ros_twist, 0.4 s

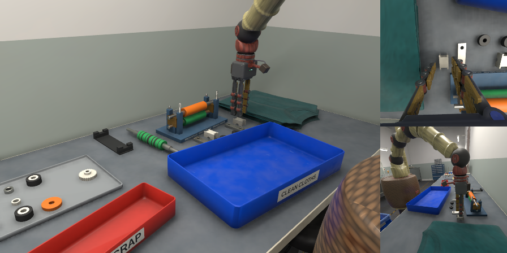R 727 -328 60, 0 0 -100, -18 98 0, 39. Base. Camera 28 470 434, 72 -58 -39, -62 -79 2

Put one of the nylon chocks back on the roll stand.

twist: {linear: {x: 0.002, y: 0.001, z: -0.058}, angular: {x: 0.00, y: -0.02, z: -0.02}}
gripper: {position: 0.014}
cmd_vel: {linear: {x: 0.000, y: 0.000}, angular: {z: 0.000}}
